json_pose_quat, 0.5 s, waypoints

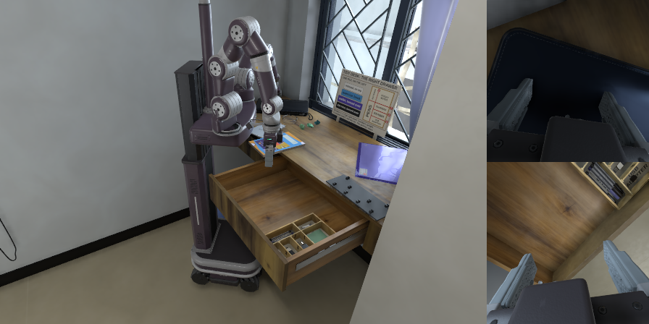R 255 -276 1065, 1 -1 -100, 0 -100 1, 94. L 179 753 929, -5 47 -88, 99 12 0, 94. Base. Camera 327 -1311 1696, -15 83 -54, 99 17 -1
{"right": {"position": [0.255, -0.276, 1.065], "rotation": [0.003, 1.000, 0.000, 0.004], "gripper": 0.094}, "left": {"position": [0.179, 0.753, 0.929], "rotation": [0.181, -0.643, -0.726, -0.163], "gripper": 0.094}, "base": [0.000, 0.000, 0.000]}

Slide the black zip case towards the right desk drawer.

{"right": {"position": [0.256, -0.275, 1.066], "rotation": [0.000, 1.000, 0.000, -0.001]}, "left": {"position": [0.143, 0.727, 0.924], "rotation": [0.192, -0.582, -0.777, -0.145]}, "base": [0.000, 0.000, 0.001]}
